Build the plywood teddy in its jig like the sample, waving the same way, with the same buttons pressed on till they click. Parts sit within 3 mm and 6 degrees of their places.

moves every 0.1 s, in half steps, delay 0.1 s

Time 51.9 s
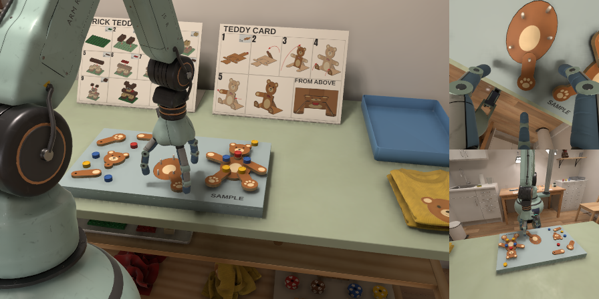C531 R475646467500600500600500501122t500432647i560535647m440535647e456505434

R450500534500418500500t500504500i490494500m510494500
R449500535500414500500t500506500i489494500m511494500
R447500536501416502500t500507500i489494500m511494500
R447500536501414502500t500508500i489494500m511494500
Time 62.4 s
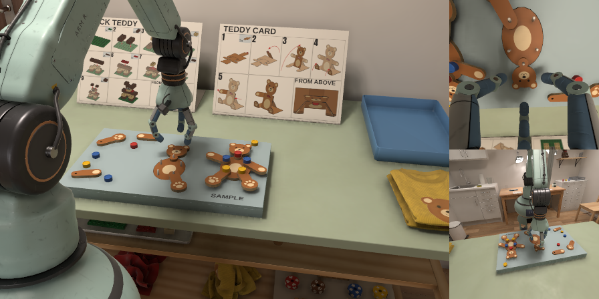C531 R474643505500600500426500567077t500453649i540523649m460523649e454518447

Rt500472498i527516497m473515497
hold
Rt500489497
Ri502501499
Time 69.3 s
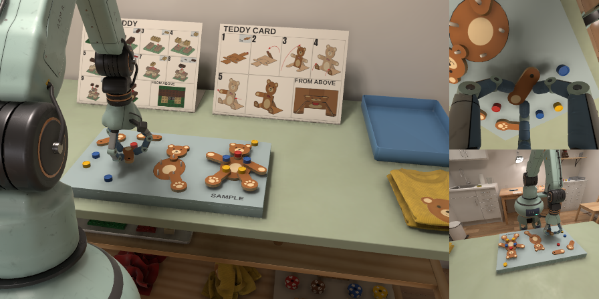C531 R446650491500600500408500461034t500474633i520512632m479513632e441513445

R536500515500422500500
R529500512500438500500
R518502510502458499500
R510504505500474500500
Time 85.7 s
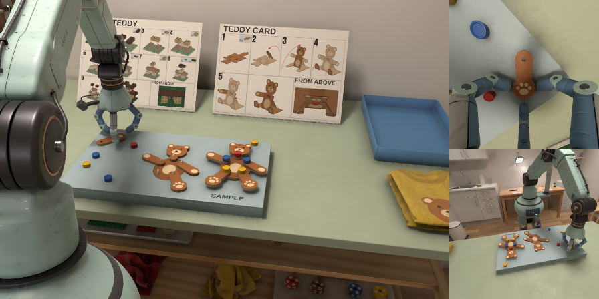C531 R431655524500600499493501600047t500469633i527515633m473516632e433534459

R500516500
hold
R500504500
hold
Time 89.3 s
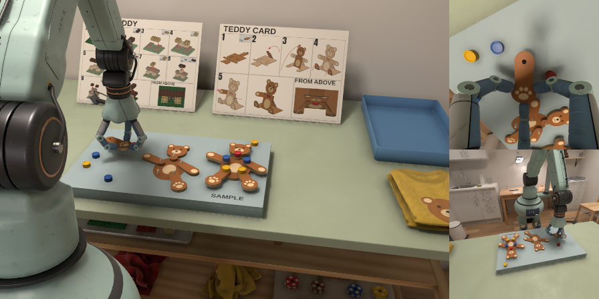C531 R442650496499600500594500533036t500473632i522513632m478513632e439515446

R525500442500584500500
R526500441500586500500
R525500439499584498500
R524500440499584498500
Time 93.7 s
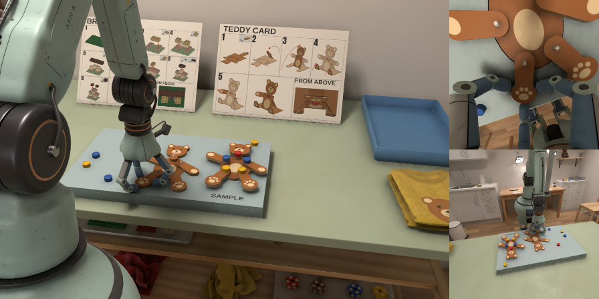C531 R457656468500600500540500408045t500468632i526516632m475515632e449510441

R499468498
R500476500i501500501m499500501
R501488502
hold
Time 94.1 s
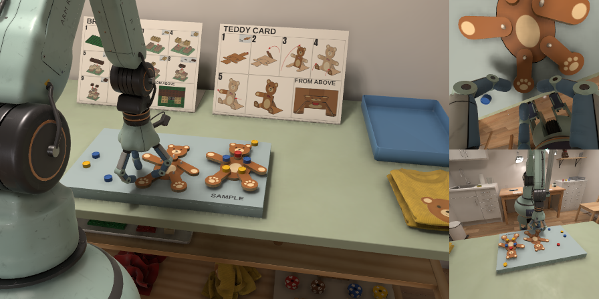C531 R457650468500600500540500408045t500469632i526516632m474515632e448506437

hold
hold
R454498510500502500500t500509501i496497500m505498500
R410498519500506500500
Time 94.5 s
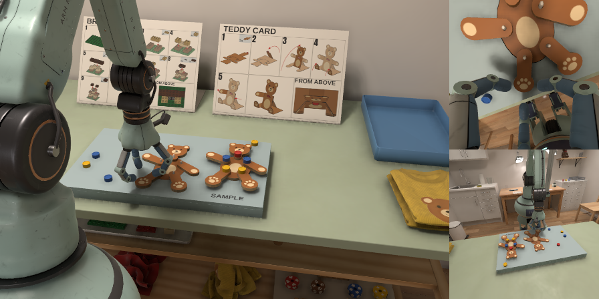C531 R454650469500600500540500408044t500471632i526515633m474515633e446506438

R395502521500506500500t500505500i496497500m505497500
R412506518500504500500t500502500i495498500m504497500
R447510510t500499499i499500499m501499499
R482510502501502502500t500501499i497498498m503498498
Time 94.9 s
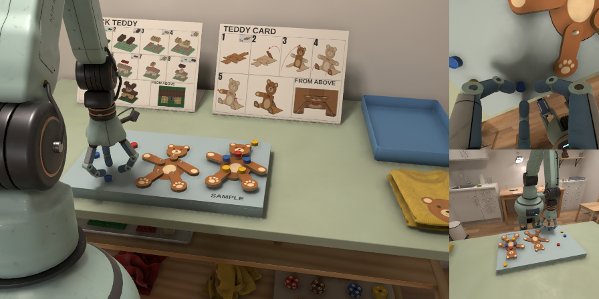C531 R435651473501600500537500407032t500477633i521512633m479512633e435508440

R498506501t500499499i499499499m502499499
Rt500501499i496498499m504498499
Rt500501501i499499501m500500501
Rt500501500i499499500m501499500
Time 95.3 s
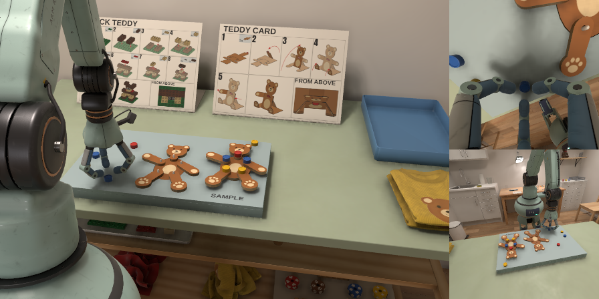C531 R435652473500600501536501407028t500478632i519511632m482510632e435508441

Rt500499501i501500501m499500501
R500504496t500500501i500500501m499501501
R498508494m499501501
R498514497t500501500
R499518498
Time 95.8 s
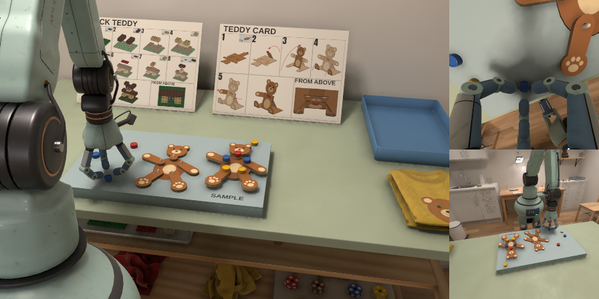C531 R435653472500600501536501407029t500478633i519511633m481511633e435509442

R500520500
R500518500
R500512500
R500506500
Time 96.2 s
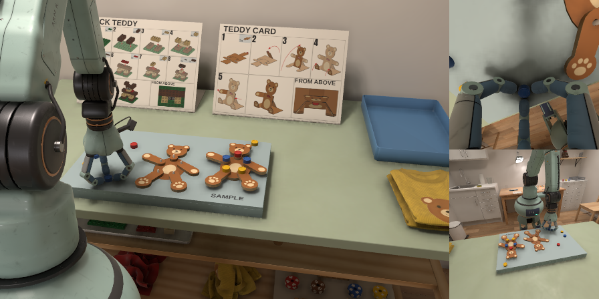C531 R435657472500600501536501407028t500478633i519511633m481511633e435512444

hold
R500502500
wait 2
Rt500505500i496498500m504498500
hold
Ri496498500m504498500
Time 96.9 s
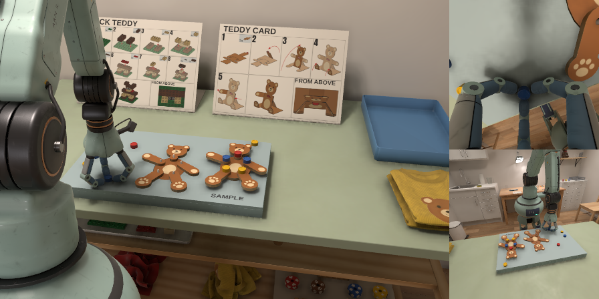C531 R435657472500600501536501407022t500482632i517509632m483510632e435512444

Rt500504500i496498500m504498500
Ri496498500m504498500
Rt500499500i500500501m504498500
Rt500500499i498499499m502499499
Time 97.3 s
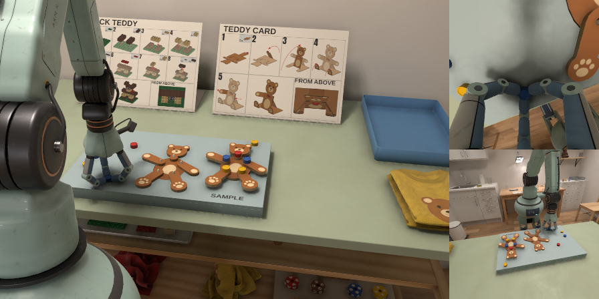C531 R435657472500600501536501407017t500484633i514508633m486508633e435512444

Rt500502498i495497497m504497497
Rt500505497i493496495m506496495
hold
Rm505497496
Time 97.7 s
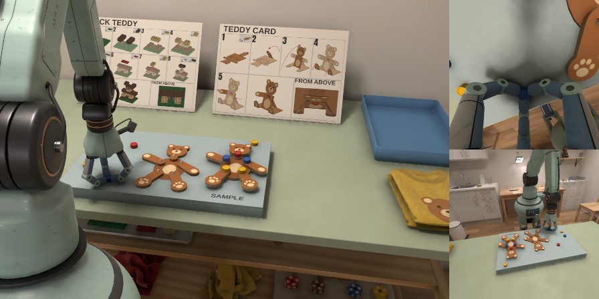C531 R435657472500600501536501407015t500484632i513508631m487507631e435512444

Ri495497497m505498497
hold
hold
R500492500
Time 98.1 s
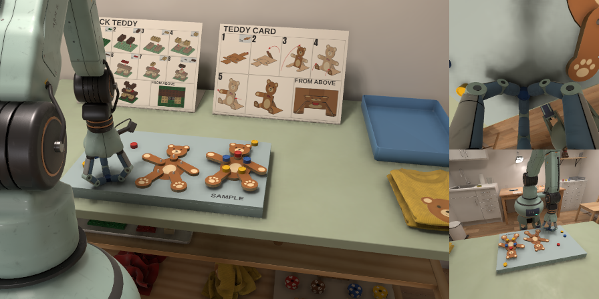C531 R435657472500600501536501407015t500484632i513508631m487507631e435512444

R503480501
R515466509500506500500
R533458522500516500500
R565470542500530500500
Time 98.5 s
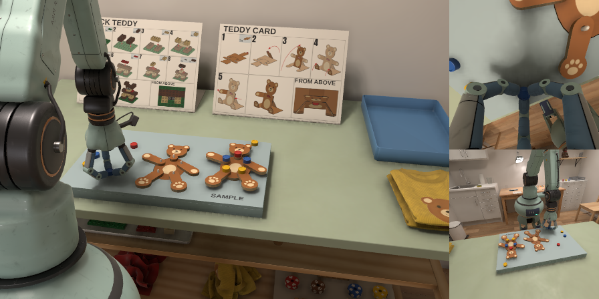C531 R438651474500600501531501405015t500484632i513508632m487507631e437508440

R589490558500542500500
R593500562500544500500
R587500556499540498500
R562502539499528498500
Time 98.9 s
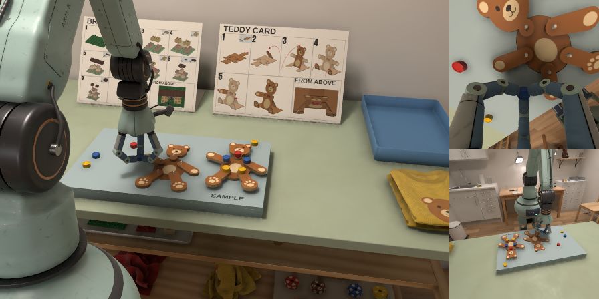C531 R458650487500600500500500400015t500484632i513508632m487507631e447512443

R537504524500518500500
R517510513502508499500
R505514504
hold
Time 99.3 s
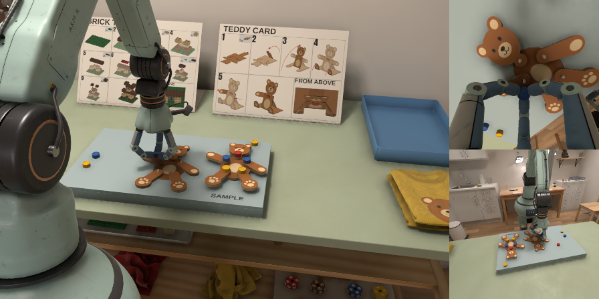C531 R463652490500600500492500400015t500484632i513508632m487507631e450515445

Ri495496497
hold
hold
hold
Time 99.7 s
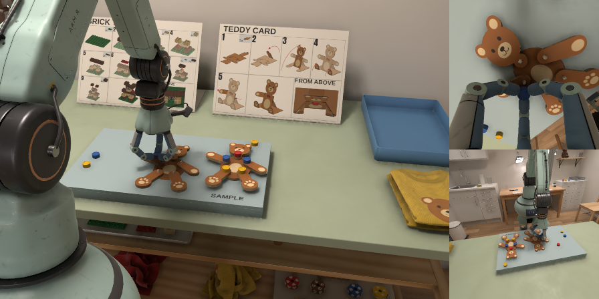C531 R463652490500600501492501400015t500484632i514507632m487507631e450515445

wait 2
R509502504
R516504506
R510506505
R504506502
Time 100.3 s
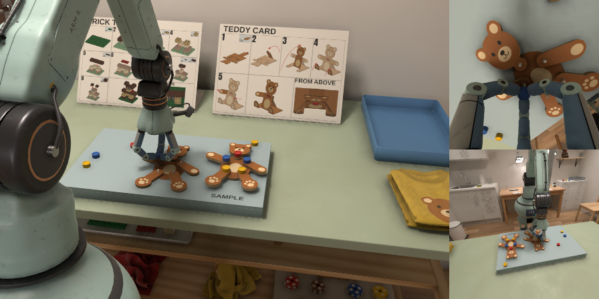C531 R465652491500600501492501400015t500484632i514507632m487507631e451516446

R500508500i495496496m504497497
R500508500
R500508500
R500508500
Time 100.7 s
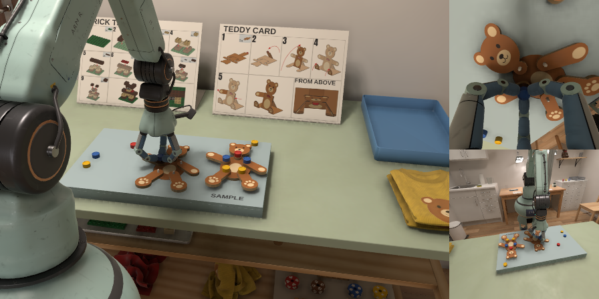C531 R465654491500600501492501400015t500484632i514507631m487507631e451517447

R500506500
R500504500
hold
hold
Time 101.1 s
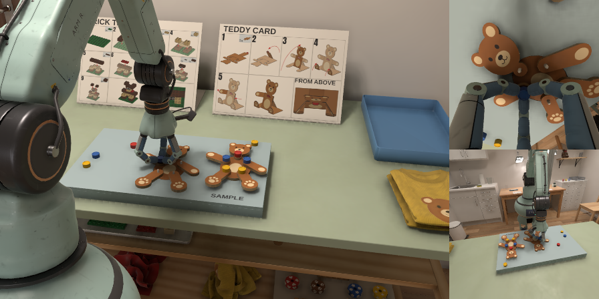C531 R465655491500600501492501400015t500484632i514507631m487507631e452518447

hold
Rt500502499i497498499m502499499
Rt500501500i499500500m501500500
Rt500498500i502501500m498501500
Rt500496500i504502500m496502500
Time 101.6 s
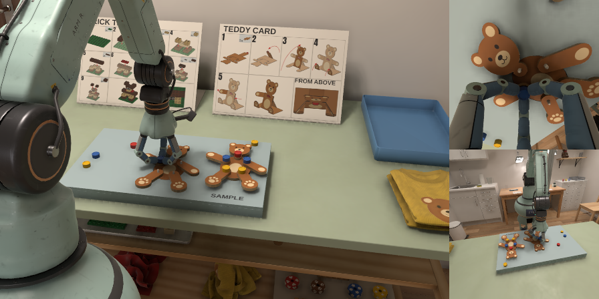C531 R465655491500600501492501400017t500483632i514508632m486508632e452518447

Rt500496499
Rt500497500
Ri502501500m498501500
Ri501501501m499501501
R500490500m499501501
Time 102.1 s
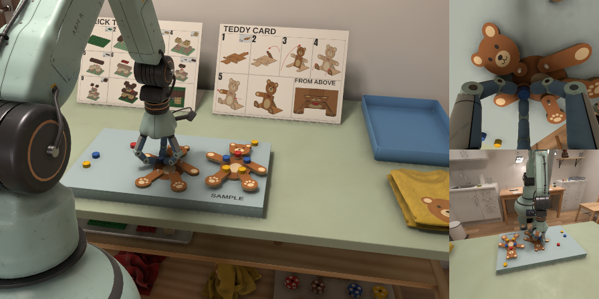C531 R465655491500600501492501400025t500479632i518509632m482510632e452518447

R500474500i501501501m499501501
R494470506500498500500i501501500
R482478516500494500500
R463490538500484500500
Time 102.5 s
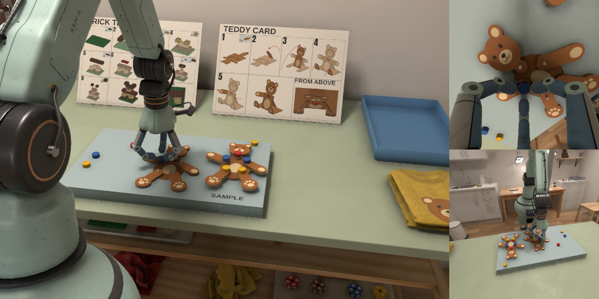C531 R464650492500600501493501400027t500479632i519510633m481510633e450515445

R440496562500470500500
R427500572498464501500
R427500572500466500500
R444502557500474500500
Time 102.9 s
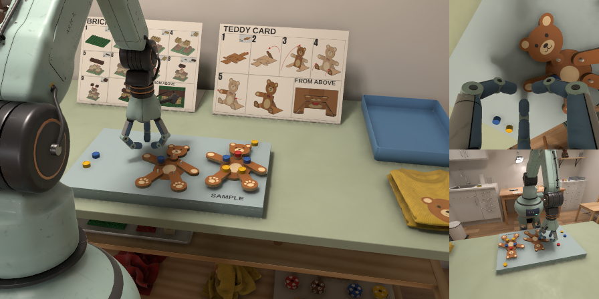C531 R451650505500600500515500401028t500479632i519511633m481510633e442521451

R461506539501482502500
R481510522501490502500
R494510509t500499500
R498508501
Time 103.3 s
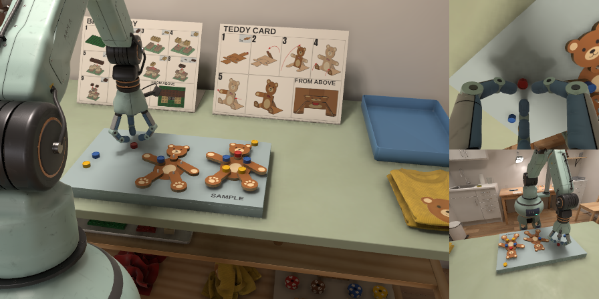C531 R444651513500600500527500404028t500479632i519511633m481510633e440525454

hold
hold
hold
R500510500
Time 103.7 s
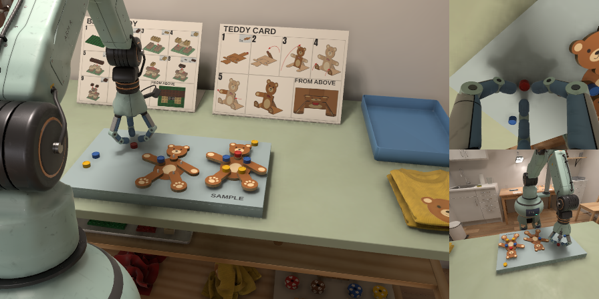C531 R444652513500600500527500404028t500478632i519511633m481510633e440525454

R499522498
R499526498
R500520500
R500514500
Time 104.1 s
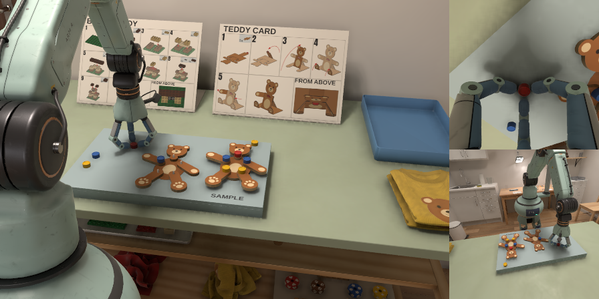C531 R444656513500600500527500404028t500478632i519511633m481510633e440528456

R502508499
R500504500
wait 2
Rt500505500i496498500m504498500
hold
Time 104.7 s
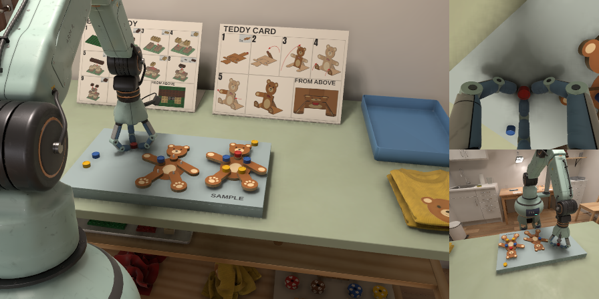C531 R444658512500600500527500404028t500478632i519511632m481511632e440528456

Ri496498500m504498500
Rt500503500i496498500m504498500
Rt500503500i496498500m504498500
Rt500503500i499499500m504498500
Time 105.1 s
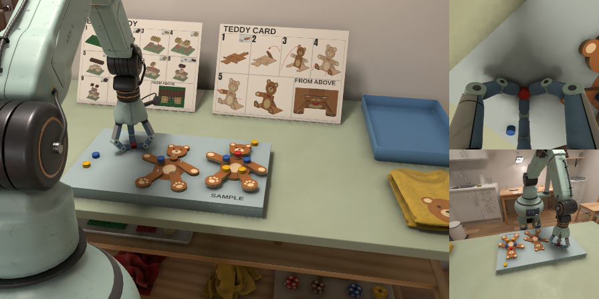C531 R444658512500600500527500404018t500483632i515509632m486508632e440528456

Rt500500499i498499499m502499499
Rt500502498i495497497m504498497
Rt500503497i493496495m506496495
hold
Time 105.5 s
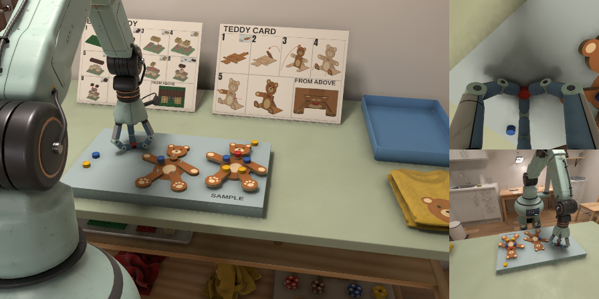C531 R444658512500600500527500404016t500483632i514508632m487508632e440529456

Rm506497496
hold
Ri495497497
R500498500
R500490500
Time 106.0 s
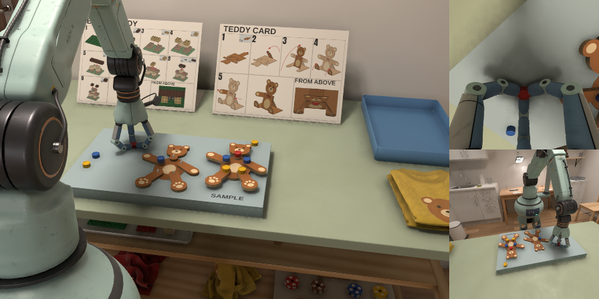C531 R444658512500600500527500404016t500484631i514507631m487507631e440528456

R502480499
R510466494500494500500
R524460485500486500500
R544470472500476500500
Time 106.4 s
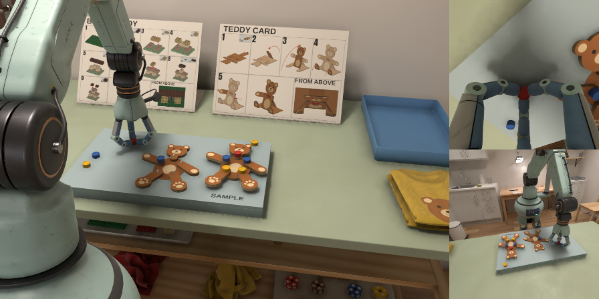C531 R445652512500600501530501405016t500484631i514507631m487507631e441523453

R562490460500466500500
R578500451500458500500
R587500447500454500500
R576500452500458500500
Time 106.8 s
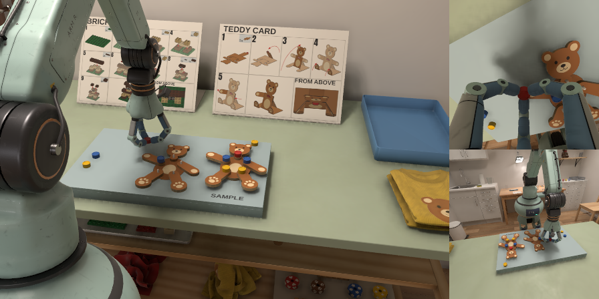C531 R460650502500600501554501416016t500484631i514507631m487507631e449518448

R561500461499466498500
R542502473499476498500
R525506484500484500500
R512510493
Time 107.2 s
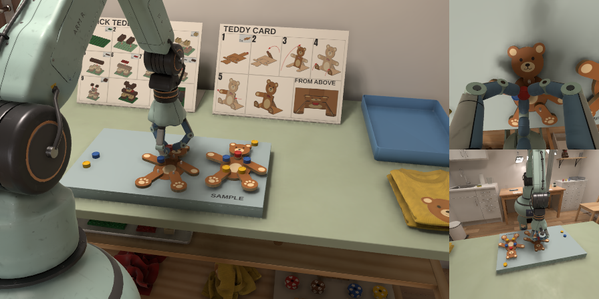C531 R472650494500600501572501431016t500484631i514507631m487507631e454517446

R503512498
R500510500499500498500
hold
hold
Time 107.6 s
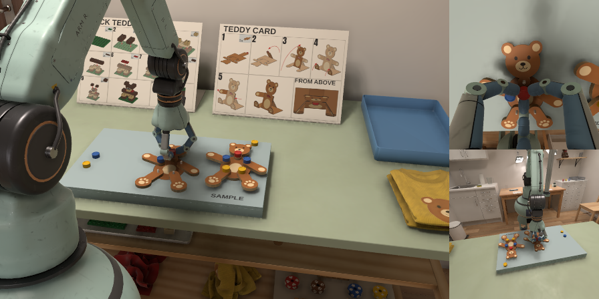C531 R472652494500600500574500432016t500484631i514507631m487507631e455518446

hold
hold
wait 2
R502500511
R503502517
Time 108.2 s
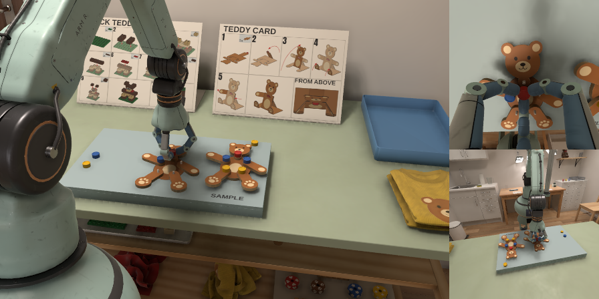C531 R473652495500600500573500432016t500484631i514507631m487507631e455519447

R502506511
R502508503
R500508500
R500508500
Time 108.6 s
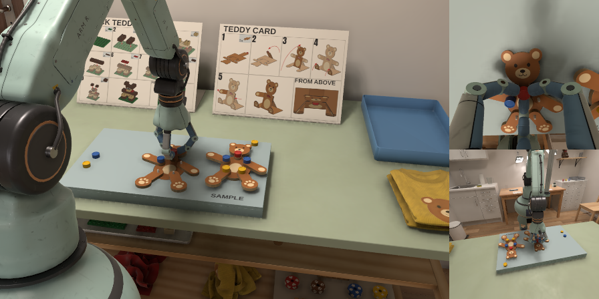C531 R473653496500600500573500432016t500484631i514507631m487507631e455520448

R500508500
R500508500
R500506500
R500504500
